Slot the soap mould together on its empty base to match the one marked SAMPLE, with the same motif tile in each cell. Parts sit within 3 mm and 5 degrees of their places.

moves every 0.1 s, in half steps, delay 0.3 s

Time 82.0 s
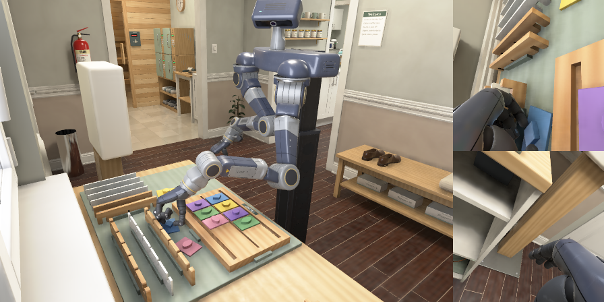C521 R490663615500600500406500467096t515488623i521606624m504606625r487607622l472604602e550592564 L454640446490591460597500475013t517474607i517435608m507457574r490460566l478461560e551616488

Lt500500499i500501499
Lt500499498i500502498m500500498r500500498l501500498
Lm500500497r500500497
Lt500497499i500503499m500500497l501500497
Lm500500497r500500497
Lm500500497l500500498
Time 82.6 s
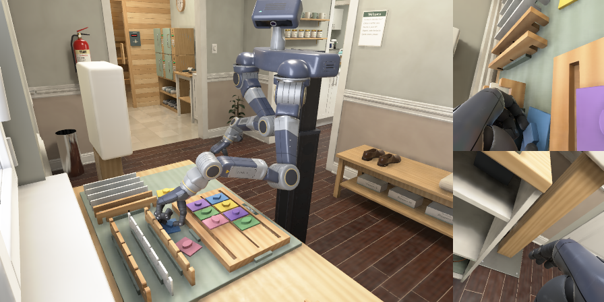C521 R490663615500600500406500467096t515488623i521606624m504606625r487607622l472604602e550592564 L455640446490591460597500476010t518472606i518438607m507457572r490460564l479461558e551616488

L502496504i501504499r500499498l500499498
L502482504500504500500
L503466501500510500500
L508452498500522500500m500499499r500499499
L517448498500532500500
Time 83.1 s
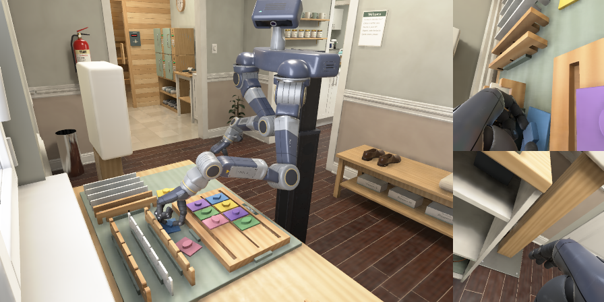C521 R490663615500600500406500467096t515488623i521606624m504606625r487607622l472604602e550592564 L455638446489591460597500474009t518471606i518438608m507457568r490459561l478460555e550615487

L530456494500536500500
L540470491500536500500
L544482489500536500500
L546488488500536500500
L548494489502536499500
